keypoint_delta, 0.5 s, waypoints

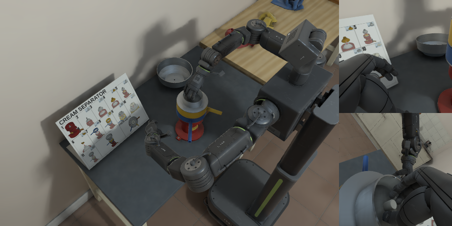R 110 1060 896, -17 98 -2, -55 -12 -82, 22, tips 12 22 105, 18 57 106, 3 56 106, -10 50 102, -23 53 92. L -47 1176 789, 39 80 46, 58 17 -80, 64, tips 13 -1 104, 19 -78 105, 5 -78 105, -8 -34 56, -18 -32 50. Base. Camera 2117, 0 80 60, 100 0 0

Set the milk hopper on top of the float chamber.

R499499500507500510494498490t500494500i500506500m501507500r500512500l500513500 L500500500498499503503501496t499500500i500500500m500500500r500500500l500500500 B500499500
